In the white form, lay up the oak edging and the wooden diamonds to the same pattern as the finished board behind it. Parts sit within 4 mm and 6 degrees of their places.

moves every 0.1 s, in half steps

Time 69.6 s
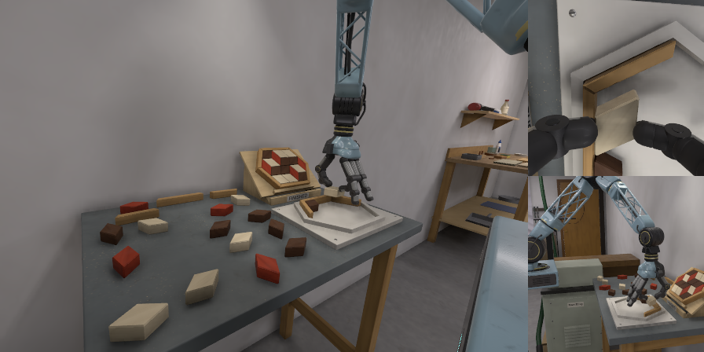C514 R562551445500600500561500420030t500472658i530605672m500525660r470595676e535405363

hold
hold
hold
hold
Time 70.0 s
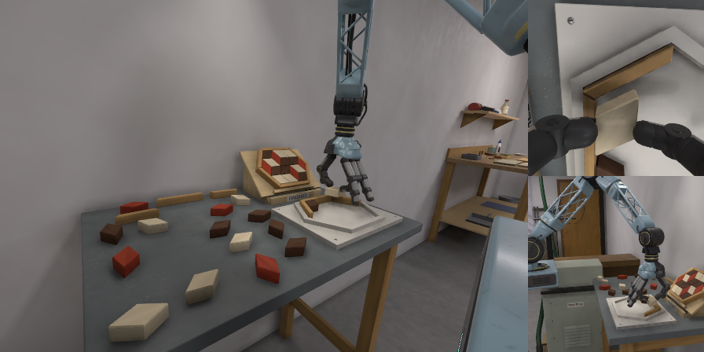C514 R563551446500600500559500419030t500472658i530605672m500525660r470595676e535405363

R500502500499498496500t500504499m500494498
R500508502498498491500t500503499i500503498m500495498r500502499
R500518502498498493500i500505497r500503499
R500524500i500506496m500496498r500505498
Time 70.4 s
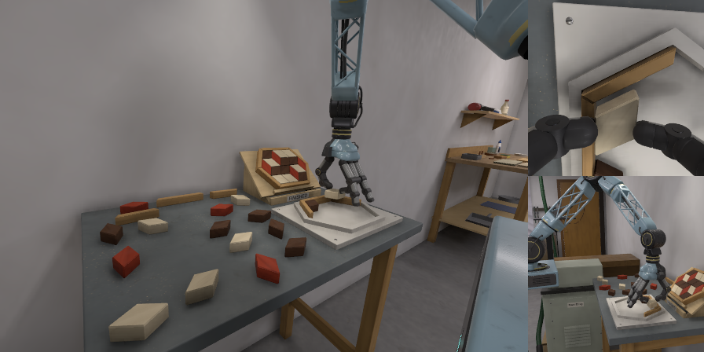C514 R563554446504600499560497420030t500472658i530608670m500525660r470597675e532408364

R502524500r500506497e505510514
R500518502i500504497r500505497
R499512506m500496499r500505497
R499508506i500503498r500504498
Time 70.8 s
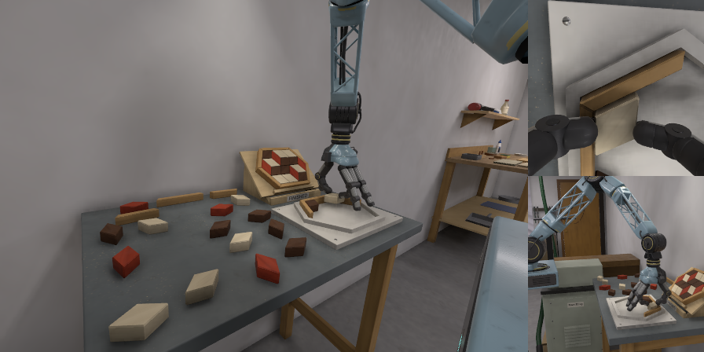C514 R563557447504600499560497420030t500472658i530610669m500525660r470603672e533410366

Rr500503498
hold
Rt500502499r500502499
hold
Ri500501499m500497499
Rt500501500m500499500r500499500
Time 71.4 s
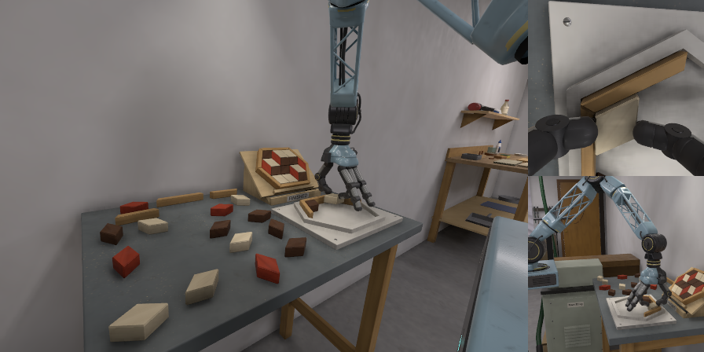C514 R563557447504600499560497420030t500472658i530613667m500525661r470607670e533410367

Rt500499500i500500501m500501500
Ri500501499r500499500
Rt500498500m500502500
Rt500496500i500507495m500505500r500509495
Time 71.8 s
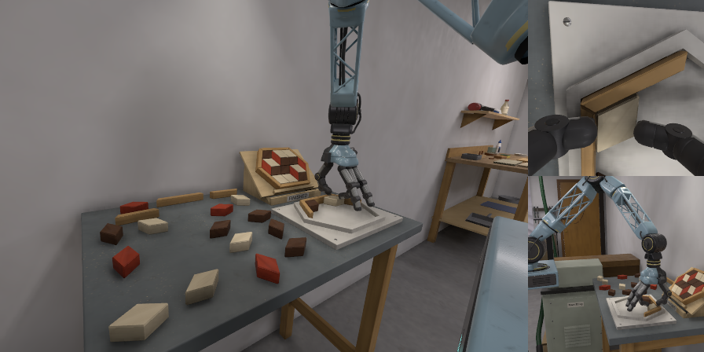C514 R563557447504600499560497420032t500471658i530612667m500526661r470605670e533410367

R500498500t500496500i500509493r500511493
R500492500i500509493r500512492
R498486500i500506495m500501499r500511492
R485476492500496500500r500509493
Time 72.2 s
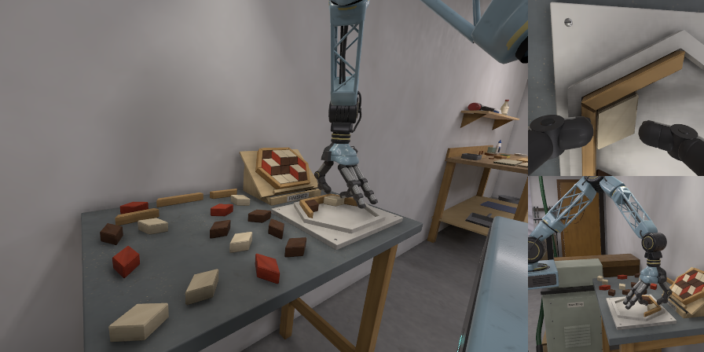C514 R563556447504600499560497420040t500468658i530620661m500530661r470617663e533409366

R468470486500490500500i500503497
R444476474500478500500i500502498
R424488463498466501500r500503497
R405496457498458501500
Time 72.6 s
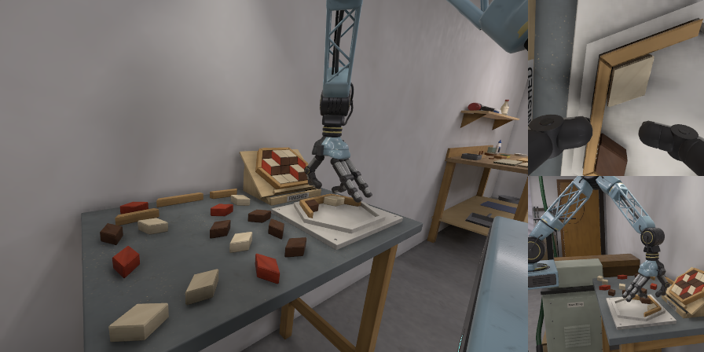C514 R552551442504600499572497430040t500467658i530624657m500530660r470622660e531404358

R396498452498452501500
R391500449498452501500
R390500451500452502500
R390500451500452502500
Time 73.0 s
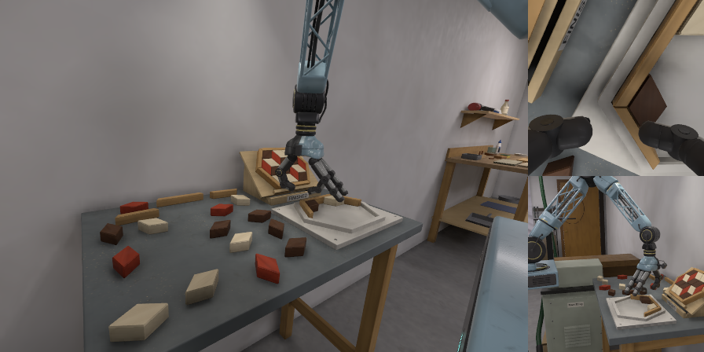C514 R528551432503600499592497461040t500467658i530624657m500530660r470622659e526401349

R393500450498452501500
R393500450498452501500
R390500451500452502500
R393500450500452502500
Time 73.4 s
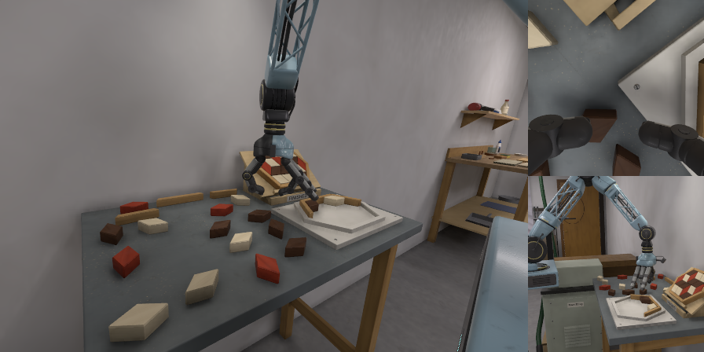C514 R505551421503600500600497497040t500467658i530624657m500530660r470622659e521399341

R393500450500452502500
R392498452500452502500
R390498451500452502500
R393500450498452501500
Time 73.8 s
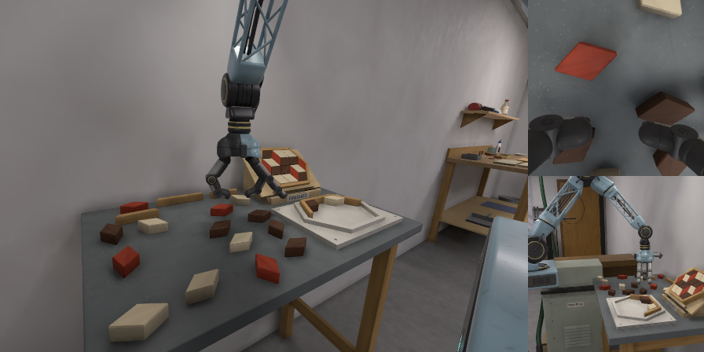C514 R484551411502600500596498529040t500467658i530624657m500530660r470622659e516400336

R392502452498452501500
R392502452499452504500
R393502450499452504500
R393502450500452502500
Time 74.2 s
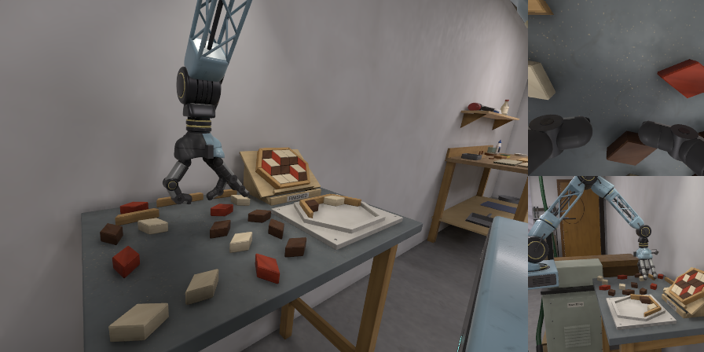C514 R457551399501600500576499565040t500467658i530624657m500530660r470622659e510403333

R394506452500454502500
R413512461500460502500
R435512470501470502500
R457512481501480502500e488512507
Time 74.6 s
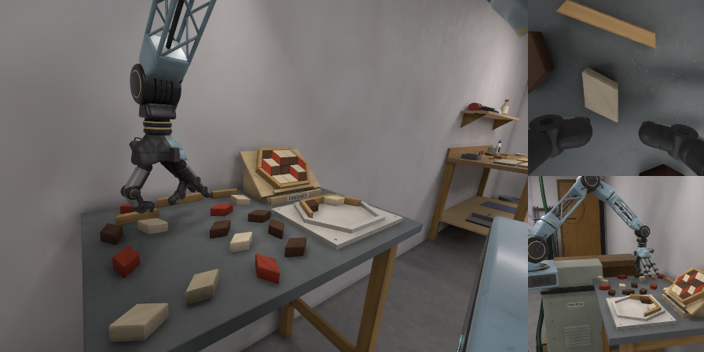C514 R438554390501600500553499585040t500467658i530624657m500530660r470622659e503408331

R474508488500488502500e496508509
R489504495
hold
hold
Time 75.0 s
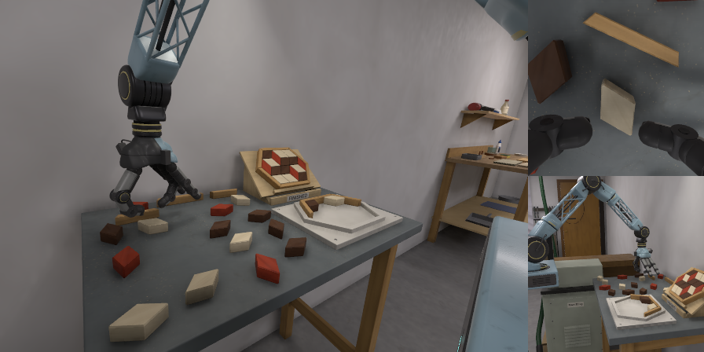C514 R434555388500600500548500588040t500467658i530624657m500530660r470622659e502409332

hold
hold
hold
R501514504
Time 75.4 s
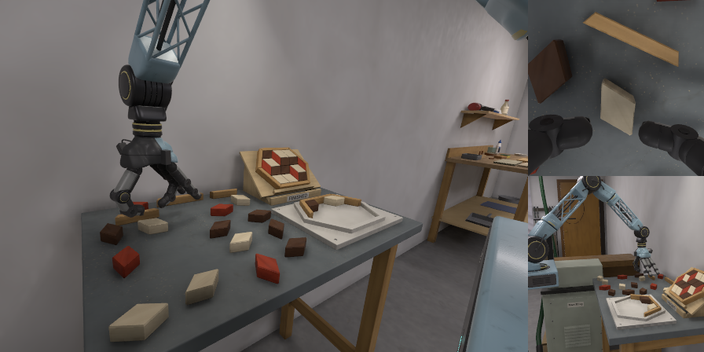C514 R434555388500600500548500588040t500467658i530624657m500530660r470622659e502409332

R503530505
R501536504
R500530500
R500522500
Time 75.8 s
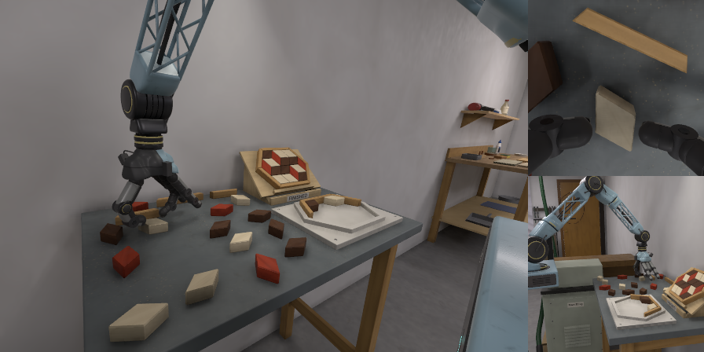C514 R435561389500600500548500588040t500467658i530624657m500530660r470622659e499413334

R502514500
hold
R500500500
hold
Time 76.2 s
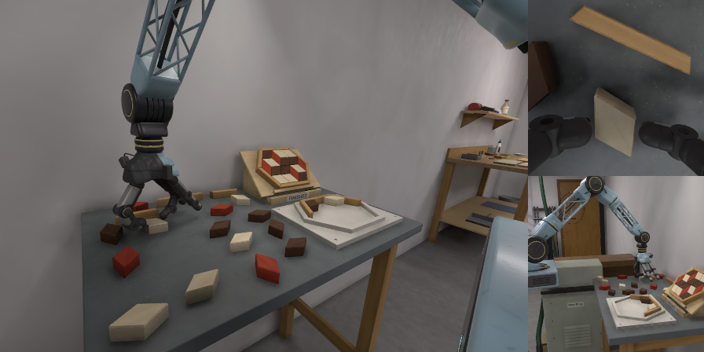C514 R435563389500600500548500588040t500467658i530624657m500530660r470622659e499413335

R500500500
Rt500503500m500499500r500503498
Rt500506500m500495500
Rt500509500m500492500
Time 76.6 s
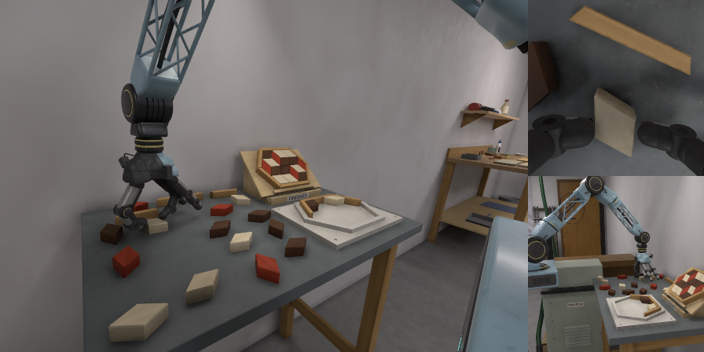C514 R435563389500600500548500588034t500470658i530624657m500528660r470624658e499413335

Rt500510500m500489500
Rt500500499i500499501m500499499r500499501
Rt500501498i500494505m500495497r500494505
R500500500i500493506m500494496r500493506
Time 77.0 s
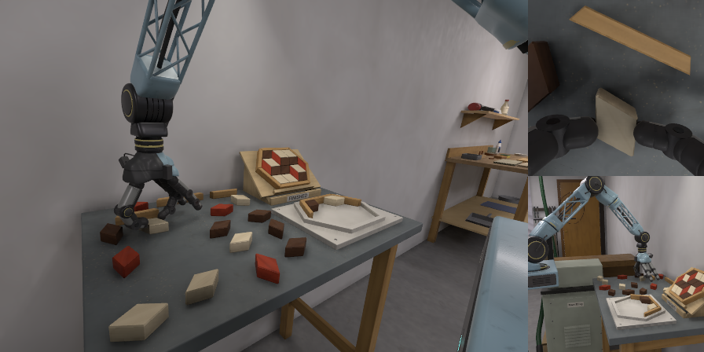C514 R435563389500600500548500588031t500472658i530621660m500526660r470621660e499413335

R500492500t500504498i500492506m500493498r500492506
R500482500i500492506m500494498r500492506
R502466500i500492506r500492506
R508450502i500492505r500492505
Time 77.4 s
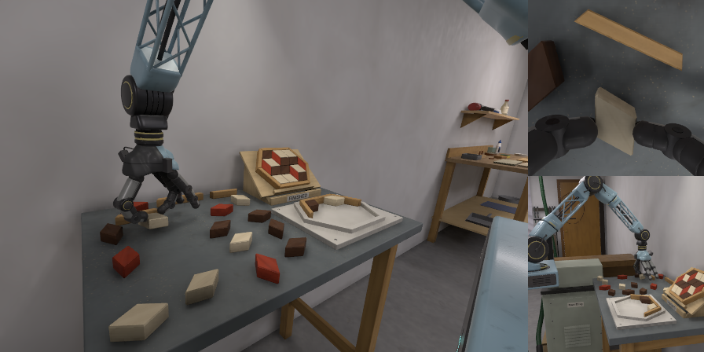C514 R435558389500600500548500588030t500472658i530612667m500525660r470612667e500411334

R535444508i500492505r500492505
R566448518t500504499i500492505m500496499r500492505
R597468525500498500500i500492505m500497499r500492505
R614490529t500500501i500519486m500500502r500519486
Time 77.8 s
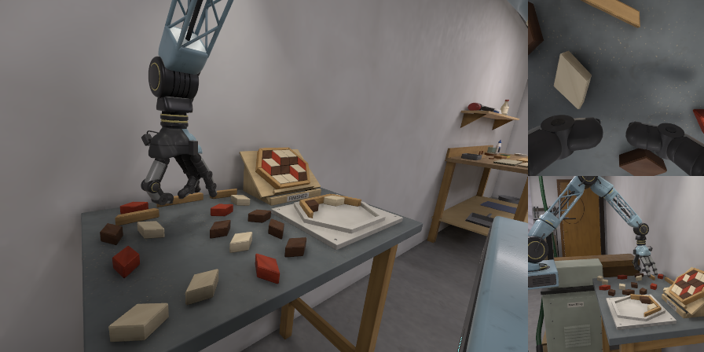C514 R451549393500600500547500588019t500476657i530603673m500519658r470603673e511402332

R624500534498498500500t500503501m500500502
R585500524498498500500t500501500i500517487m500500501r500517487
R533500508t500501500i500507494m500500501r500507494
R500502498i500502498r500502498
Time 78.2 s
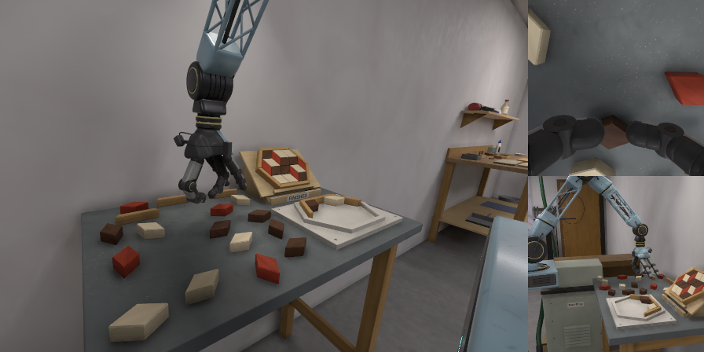C514 R465549397499600500546501589018t500478657i530624657m500519660r470624657e520397335

Rt500502499i500498502m500497499r500498502
Rt500500501i500501500m500499500r500501500
Rt500501500i500501500m500499500
R495500497500502500500t500498500m500503500r500501499
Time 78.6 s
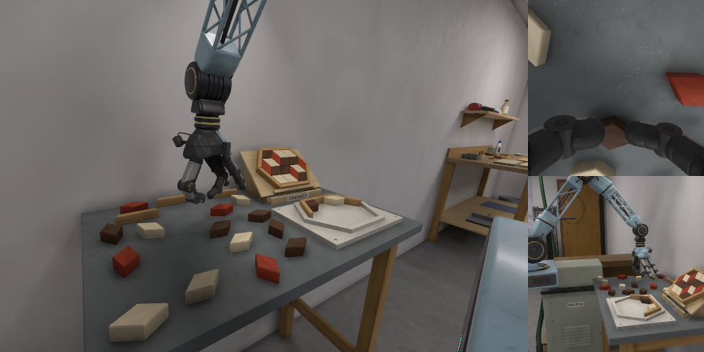C514 R465549397500600500547500589017t500478658i530624657m500518660r470625657e519397335

R489500495t500493500m500508500
R478502489500506500500t500489501m500512501
R465504483500510500500
R448506475500514500500m500506500
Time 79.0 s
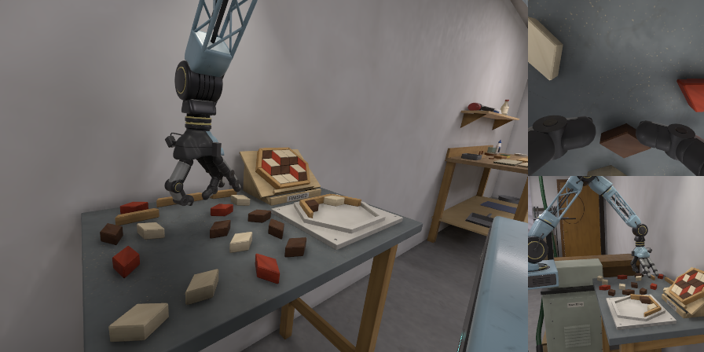C514 R459550394500600500552501586037t500469658i530624657m500529660r470624657e516399334

R435508470500516500500
R424512463500520500500t500499500
R421514461500522500500
R432516467500518500500
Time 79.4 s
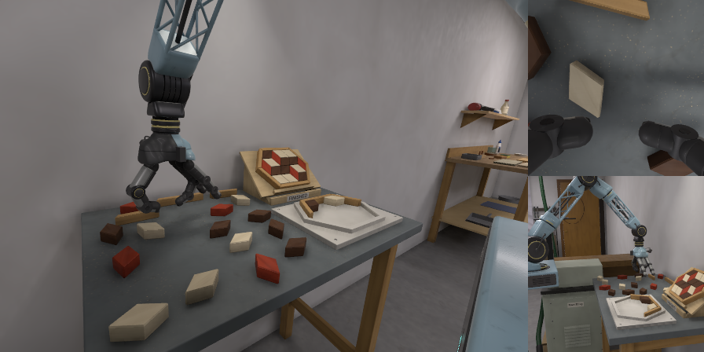C514 R443552386500600500564500577040t500467658i530624657m500531660r470624657e507403329

R446514475502514500500
R465510483502510500500
R480506489
R493504496500502502500
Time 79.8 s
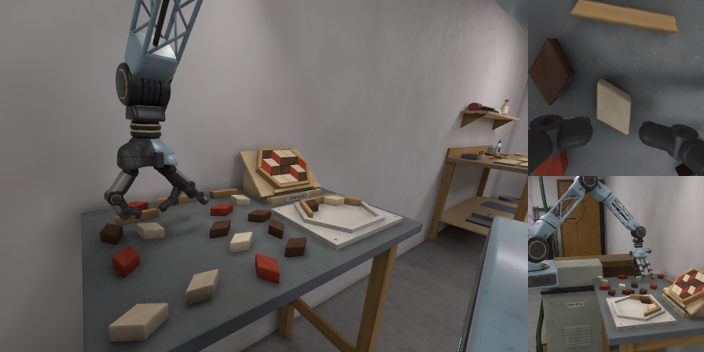C514 R436555383500600500568499573040t500467658i530624657m500531660r470624657e501407326

R498500500
hold
hold
R502516500500498500500
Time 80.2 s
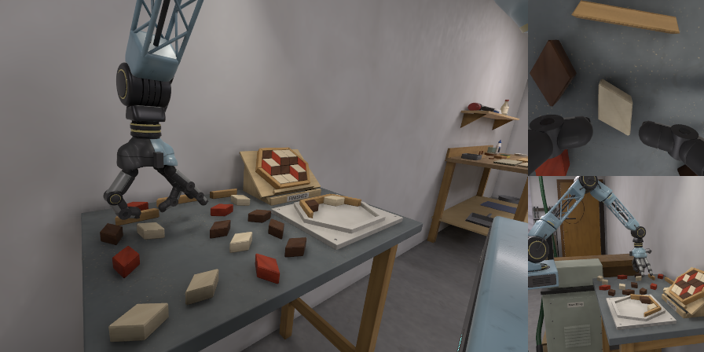C514 R436555383500600500569500573040t500467658i530624657m500531660r470624657e501407326

R502530500
R500534502
R500530500
R500522500
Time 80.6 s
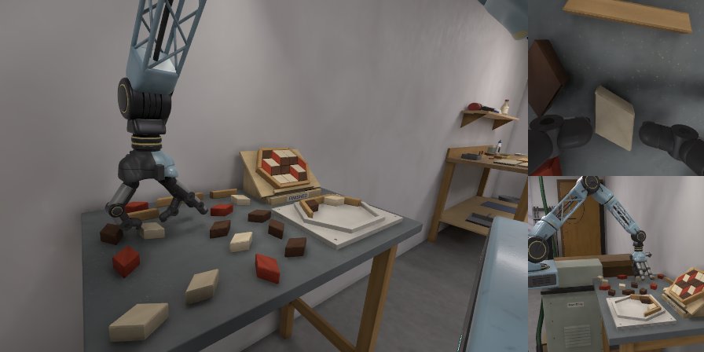C514 R436562383500600500568500573040t500467658i530624657m500531660r470624657e498410328

R500514500
hold
hold
hold
Rt500505500m500497500
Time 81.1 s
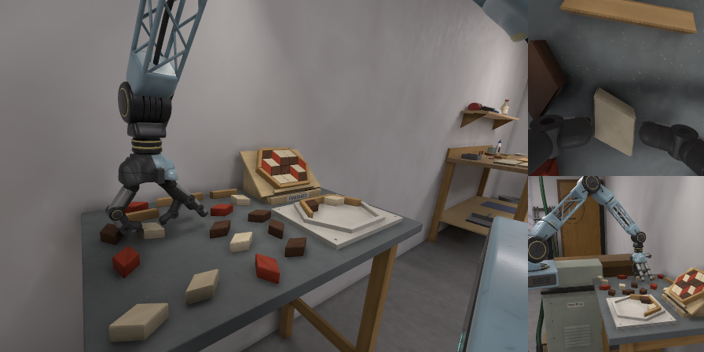C514 R436563383500600500568500573040t500467658i530624657m500531660r470624657e497411328

Rt500508500m500493500
Rt500511500m500490500
Rt500500499m500499500
Rt500500498i500497503m500497498r500497503
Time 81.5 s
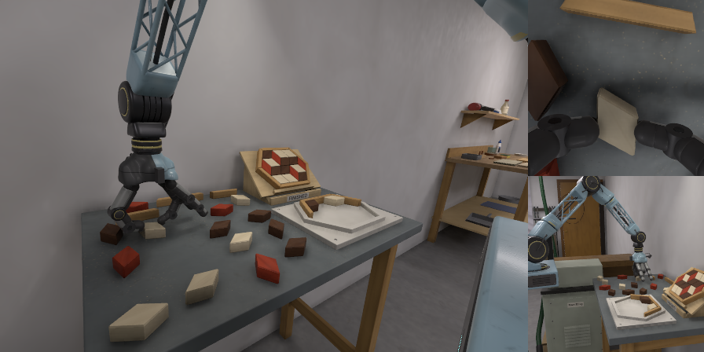C514 R436563383500600500568500573031t500472659i530624657m500526661r470624657e498411328

Rt500501497i500493506m500494496r500493506
R500496500i500493506r500493506
R502488500t500504498i500492506m500495498r500492506
R502474500i500492506r500492506
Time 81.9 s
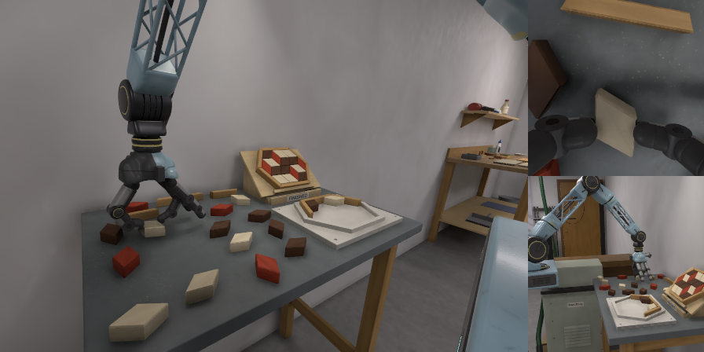C514 R436561383500600500568500573031t500471658i530616664m500525659r470616664e498411328

R502456500i500492506r500492506
R519446509i500492505r500492505
R548446522t500504499i500492505r500492505
R577458539i500493504r500492505
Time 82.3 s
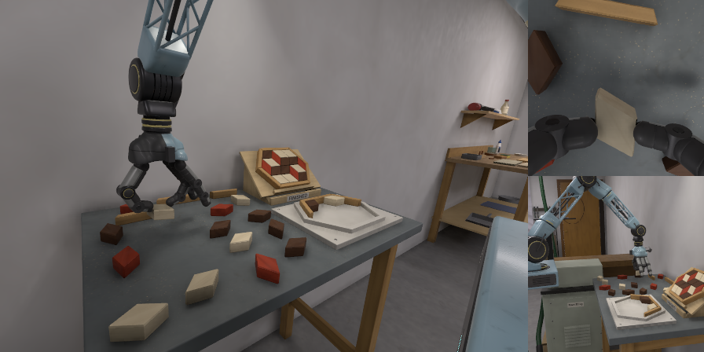C514 R443550386499600500568500573031t500472658i530606671m500526659r470606671e504404326

R601480551i500492504m500494498r500492505
R613496554
R615500554i500494503
R615498554i500494503r500499500
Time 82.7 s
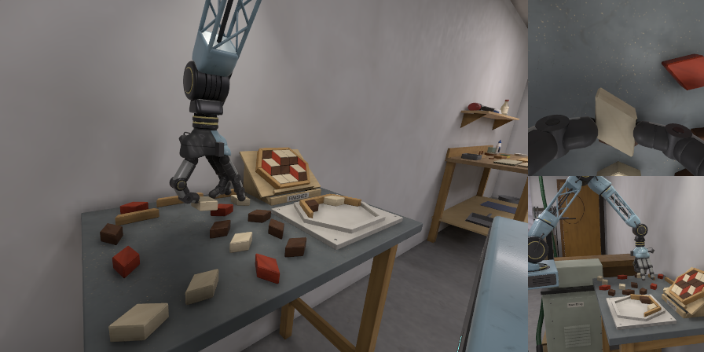C514 R467549398499600500568500573031t500472658i530598675m500526660r470599675e516398332

R615500554
R614500556500496498500
R614500556500490498500t500505498r500497501
R615500554500486498500
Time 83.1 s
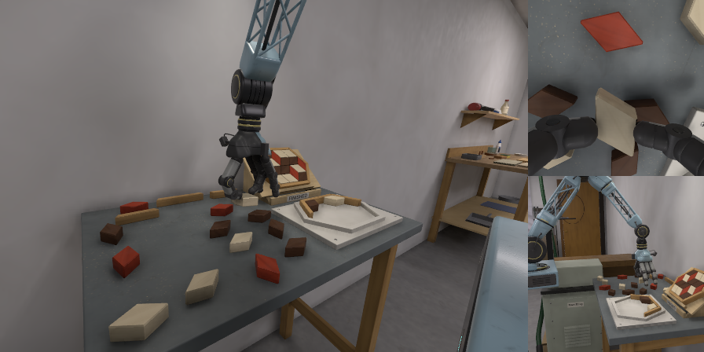C514 R492549410499600500564500577031t500472658i530595676m500526660r470597675e527395339

R615498554500486498500
R616500555500486500500r500498501
R616500557500486500500
R614500556500486498500
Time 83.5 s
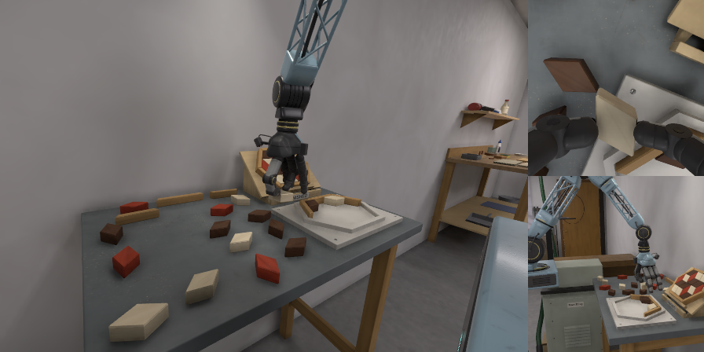C514 R514549421499600500557501582030t500472658i530595677m500526660r470595676e540393347

R613500554500486498500
R615502554500486498500
R616502555500486498500e562506540
R603504549500486500500e557508536
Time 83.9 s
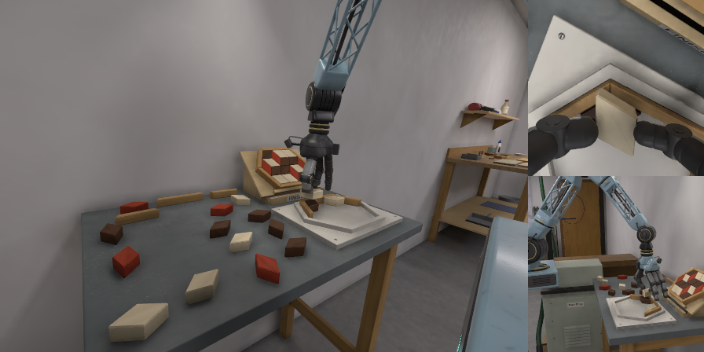C514 R542550434500600500546500589030t500472658i530595677m500526660r470595676e552394356

R585504539502488500500e542508531
R559506529502492499500e528506521
R537504519e515506514
R520502509500498498500e506504508
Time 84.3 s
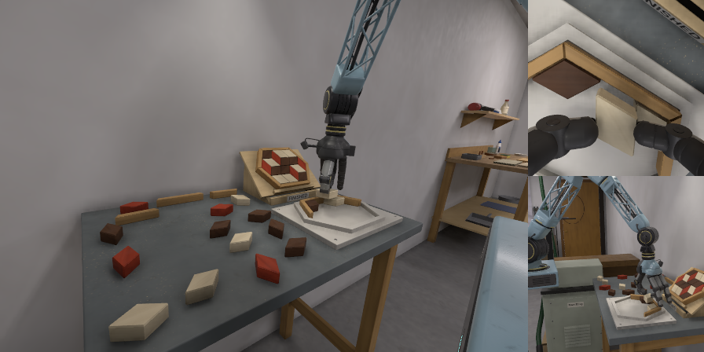C514 R554551440500600500541500591030t500472658i530595677m500526660r470595676e559396361

Re501502502
R500500500500500500500
R500500500
hold
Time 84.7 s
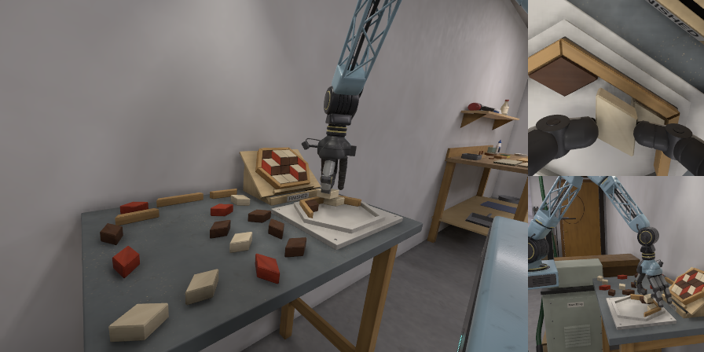C514 R554551440500600500541500591030t500472658i530595677m500526660r470595676e560396361

R499502498t500503499m500494498
R497506497500500502500i500502499m500495498r500501499
R496512499i500504498r500503498
R500522500i500505497m500496499r500505497
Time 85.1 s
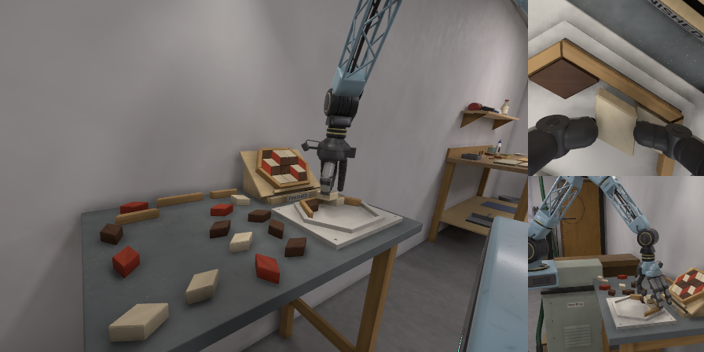C514 R554553439499600500541500591030t500472658i530597675m500526660r470596675e560396362

R500526500i500506497r500506497
R500524502i500505497r500506497
R499516504t500502499i500505497r500505498
R497510505i500504498r500504498
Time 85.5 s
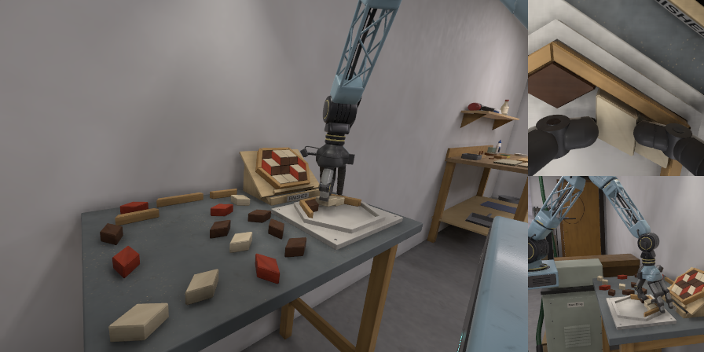C514 R554557440499600500541501591030t500472658i530602672m500526660r470603672e559399365

R499504506i500504498r500503498
hold
R500500500r500502499
Ri500501499
hold
